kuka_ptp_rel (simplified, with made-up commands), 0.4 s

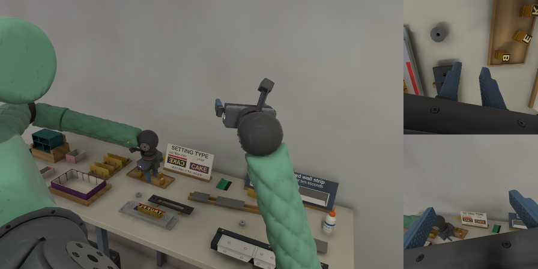R joints 45 25 -15 141 -126 72 22, 618 -66 592, 64 77 -7, 76 -64 -5, 110. L joints 65 70 -83 117 -118 79 -31, 668 431 95, 16 13 -98, 97 14 18, 28. Torso joints 766. Camera 24 -533 859, 63 65 -43, 73 -68 4

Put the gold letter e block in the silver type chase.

R: PTP_REL {A1 0.06, A2 0.01, A3 0.03, A4 0.09, A5 0.01, A6 0.08, A7 0.09}
L: PTP_REL {A1 4.45, A2 -6.36, A3 -3.00, A4 -13.27, A5 0.22, A6 8.01, A7 -17.00}
